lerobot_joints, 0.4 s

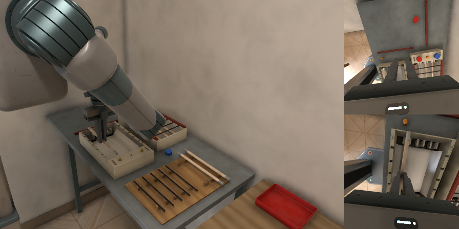R joints 41 -8 -88 90 41 -97 4, 345 193 66, -1 0 -100, 100 0 -1, 11. L joints 31 63 -38 117 -113 95 -49, 478 419 220, 0 0 -100, 100 1 0, 25. Torso joints 919. Base. Camera -103 -767 725, 60 66 -45, 76 -65 5
{"right_j1.pos": 40.6, "right_j2.pos": -8.0, "right_j3.pos": -88.1, "right_j4.pos": 89.9, "right_j5.pos": 40.9, "right_j6.pos": -97.1, "right_j7.pos": 3.6, "right_grip.pos": 9, "left_j1.pos": 30.6, "left_j2.pos": 63.5, "left_j3.pos": -38.4, "left_j4.pos": 116.8, "left_j5.pos": -112.6, "left_j6.pos": 95.5, "left_j7.pos": -48.9, "left_grip.pos": 20, "t1.pos": 919.0, "forward.pos": 0.0, "left.pos": 0.0, "turn_left.pos": 0.0}

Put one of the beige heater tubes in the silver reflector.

{"right_j1.pos": 39.0, "right_j2.pos": -7.9, "right_j3.pos": -89.8, "right_j4.pos": 86.0, "right_j5.pos": 38.7, "right_j6.pos": -93.0, "right_j7.pos": 2.1, "right_grip.pos": 7, "left_j1.pos": 30.6, "left_j2.pos": 63.5, "left_j3.pos": -38.4, "left_j4.pos": 116.8, "left_j5.pos": -112.6, "left_j6.pos": 95.5, "left_j7.pos": -48.9, "left_grip.pos": 20, "t1.pos": 919.0, "forward.pos": 0.0, "left.pos": 0.1, "turn_left.pos": 0.0}
